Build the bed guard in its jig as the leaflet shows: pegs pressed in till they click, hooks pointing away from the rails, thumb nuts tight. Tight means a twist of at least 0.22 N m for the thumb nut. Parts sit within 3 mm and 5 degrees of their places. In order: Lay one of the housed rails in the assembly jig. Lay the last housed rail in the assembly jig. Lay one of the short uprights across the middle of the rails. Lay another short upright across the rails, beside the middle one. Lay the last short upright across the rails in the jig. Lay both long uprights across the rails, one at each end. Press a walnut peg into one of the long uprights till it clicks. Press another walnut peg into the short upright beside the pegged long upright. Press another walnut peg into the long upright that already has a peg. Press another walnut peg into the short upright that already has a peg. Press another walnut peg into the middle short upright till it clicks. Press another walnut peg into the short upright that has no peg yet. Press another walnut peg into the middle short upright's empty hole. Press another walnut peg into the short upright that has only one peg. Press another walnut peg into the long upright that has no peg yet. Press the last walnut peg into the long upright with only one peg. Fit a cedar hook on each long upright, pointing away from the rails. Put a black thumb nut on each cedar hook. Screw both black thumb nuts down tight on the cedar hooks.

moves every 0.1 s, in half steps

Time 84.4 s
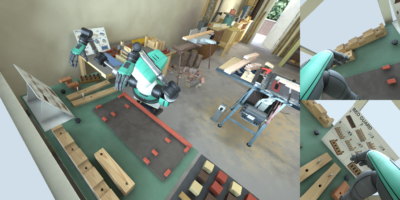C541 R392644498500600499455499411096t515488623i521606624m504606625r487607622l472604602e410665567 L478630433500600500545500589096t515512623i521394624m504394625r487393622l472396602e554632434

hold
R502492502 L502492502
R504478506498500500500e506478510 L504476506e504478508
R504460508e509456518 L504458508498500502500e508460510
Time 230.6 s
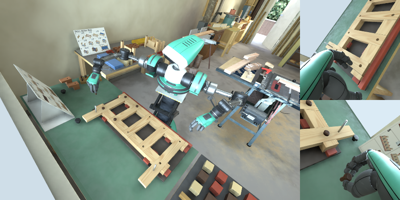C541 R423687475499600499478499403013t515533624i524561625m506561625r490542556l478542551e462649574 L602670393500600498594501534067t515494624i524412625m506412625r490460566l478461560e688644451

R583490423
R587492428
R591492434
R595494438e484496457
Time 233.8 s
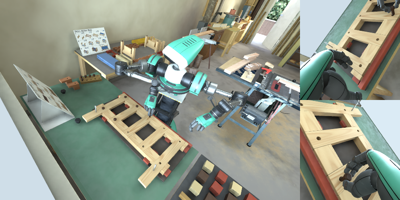C541 R530690435500600501478501402013t515533624i524561625m506561625r490542556l478542551e465648506 L602670393500600498594501534067t515494624i524412625m506412625r490460566l478461560e688644451

R498508500
R500510500
R502510500
hold
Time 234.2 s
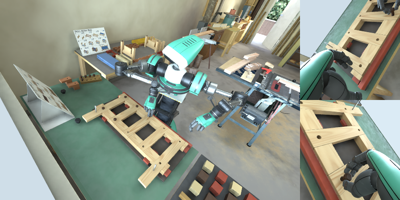C541 R530692434500600501478501402013t515533624i524561625m506561625r490542556l478542551e465649506 L602670393500600498594501534067t515494624i524412625m506412625r490460566l478461560e688644451

R500502500
hold
hold
R500506500t501515495i498491497m500493497
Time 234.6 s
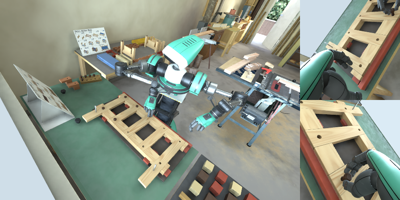C541 R530692434500600501478501402013t515533624i524561625m506561625r490542556l478542551e465649506 L602670393500600498594501534067t515494624i524412625m506412625r490460566l478461560e688644451

R500510500t501516495r500500501l500500501
Rt500505498i499497499m500498499r500500501l500500501
R500506502t500499500i500501500m500501500r500500499l500500499
Rt501498500i500502500m500502500r500500499l500500499
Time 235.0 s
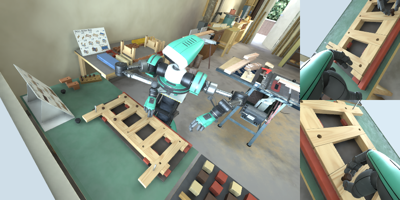C541 R530693434500600500478500402014t515532624i524561625m506561624r490542556l478542551e465650506 L602670393500600498594501534067t515494624i524412625m506412625r490460566l478461560e688644451

R500502502t501500500i500501500m500501500
R500488500t500499500i500501500m500501500
R500476498t500496500i500504500m500504500
R497474486t500492500i500508500m500507500r500499502l500500503
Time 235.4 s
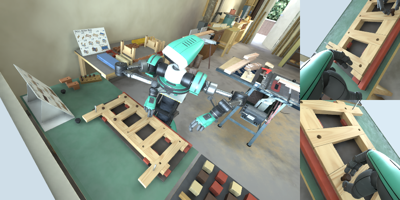C541 R530691434501600501478501402019t515530624i524563625m507564625r490542556l477542551e465649506 L602670393500600498594501534067t515494624i524412625m506412625r490460566l478461560e688644451

R493480476498500502500t500494500i500506500r500499506l501499504
R491492470r500499505l501498506
R493504472498500502500t500499501m500501501l501499503e506496490
R497516484r500499505
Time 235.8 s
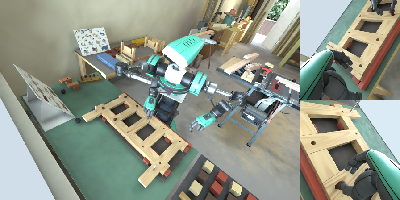C541 R529689429500600500478500402031t515523624i524569625m507570625r490541561l478540556e466648504 L602670393500600498594501534067t515494624i524412625m506412625r490460566l478461560e688644451

R498526496l500500502
R498532500r500500504
R498534500t501503500
R498536498r500500501l501500501
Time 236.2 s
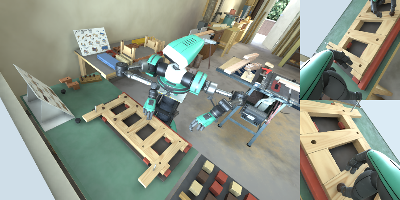C541 R529692428499600500478500402036t514519625i524569625m507570626r490540566l478540558e466650504 L602670394500600497594501534067t515494624i524412625m506412625r490460566l478461560e688644451

R498532498t502507499
R496524498t502508499
Rt502510499l500499501
R496522498t503511499
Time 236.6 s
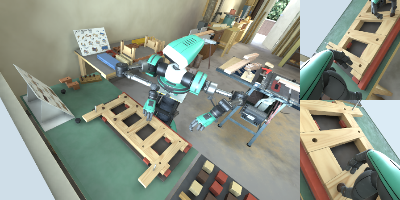C541 R529694428500600500479500402036t514519625i524569625m507570626r490540566l478539559e466650504 L602670394500600497594501534067t515494624i524412625m506412625r490460566l478461560e688644451

Rt503511499
R496520498t503512499 L496500498
R496512498t503513499 L488500502
R494504498t503514499 L480500507
R484488501t503514498 L474502511
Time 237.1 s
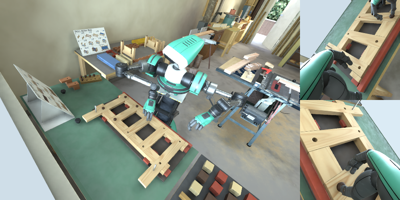C541 R529693429500600501479501402034t516521625i524569625m507570626r490540566l478539559e466650504 L599670395500600497594501534067t515494624i524412625m506412625r490460566l478461560e687645450

R472474507t503514498 L473500513
R447472520496498500500t501510498e474486553 L482500509
R425480533498496500500t499495501e463490581
R408490544500496500500t498492501e462500599
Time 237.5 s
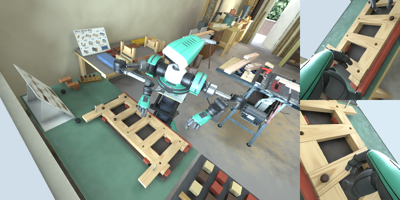C541 R519689432499600499480499402022t517532623i524569625m507570626r490540566l478539559e461648514 L596671396500600498594501534067t515494624i524412625m506412625r490460566l478461560e686649447

R402496548500496500500t498492501e467504609 L500498502
R400500548500496500500e473504617
R398502548500494500500t499498500
R400502550
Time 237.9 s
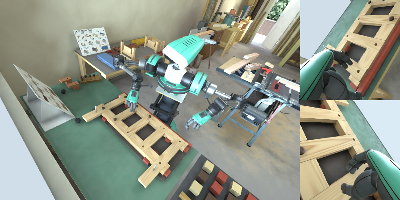C541 R496689443499600499483499401030t515524624i524569625m507570626r490540566l478539559e455649537 L596670396500600498594501534067t515494624i524412625m506412625r490460566l478461560e686648448

R400500554500496500500
R404500556500496500500
R404500558500494500500
R405502560
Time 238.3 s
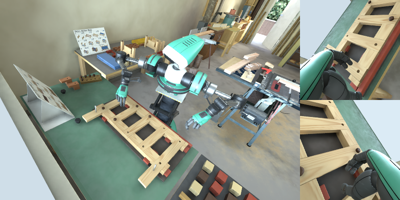C541 R476689454499600498487498401030t515524624i524569625m507570626r490540566l478539559e457650558 L596670396500600498594501534067t515494624i524412625m506412625r490460566l478461560e686648448

R407500562502496500500
R411502566502496500500
R411502570500494500500
R415500573
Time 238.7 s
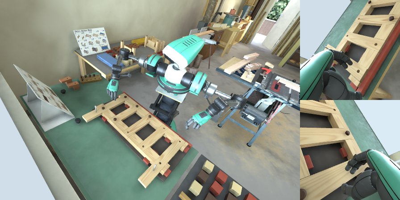C541 R457689468499600498490498401030t515524624i524569625m507570626r490540566l478539559e463649575 L596670396500600498594501534067t515494624i524412625m506412625r490460566l478461560e686648448

R417500575500496500500e530502555
R419500577502496500500
R421500579502494500500
R424502583
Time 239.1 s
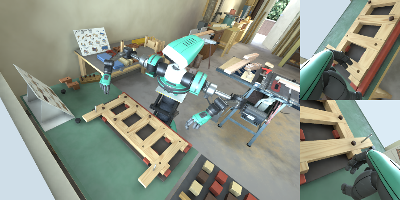C541 R443689482499600499493499400030t515524624i524569625m507570626r490540566l478539559e469649586 L596670396500600498594501534067t515494624i524412625m506412625r490460566l478461560e686648448

R426502585500496500500
R430500587500496500500
R432500587500494502500e519508521
R434502589e517510519
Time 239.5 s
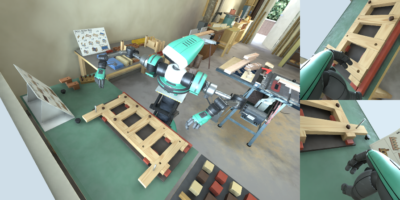C541 R427690502499600498496498400030t515524624i524569625m507570626r490540566l478539559e475649592 L596670396500600498594501534067t515494624i524412625m506412625r490460566l478461560e686648448

R434502591502496500500e513508515
R436500593502496500500e508504508
R438502594502496500500
R440502594500496500500
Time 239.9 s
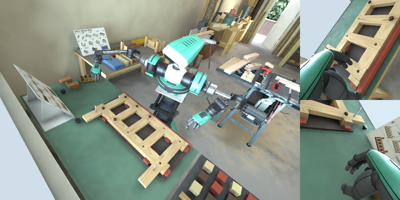C541 R413690521499600499499499400030t515524624i524569625m507570626r490540566l478539559e477651595 L596670397500600498594501534067t515494624i524412625m506412625r490460566l478461560e686648448

R442500594500496500500
R444500596502496500500
R444500596502496500500
R446500592502496500500
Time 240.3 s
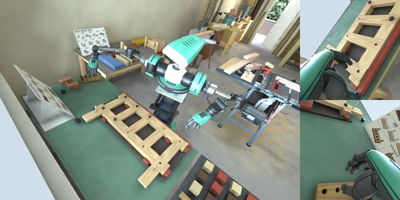C541 R402690541499600498502498400030t515524624i524569625m507570626r490540566l478539559e476651594 L596670397500600497594501534067t515494624i524412625m506412625r490460566l478461560e686648448

R450500584502496500500
R461500564
R474500543
R487500519
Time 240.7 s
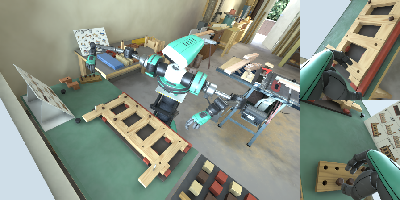C541 R395690553499600499503499400030t515524624i524569625m507570626r490540566l478539559e472650589 L596670396500600498594501534067t515494624i524412625m506412625r490460566l478461560e686648448

hold
hold
hold
hold
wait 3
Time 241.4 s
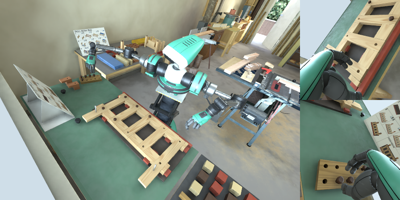C541 R395690553499600499503499400030t515524624i524569625m507570626r490540566l478539559e472650589 L596670396500600498594501534067t515494624i524412625m506412625r490460566l478461560e686648448

R498514500498498500500
R498528502
R498540502
R500542502
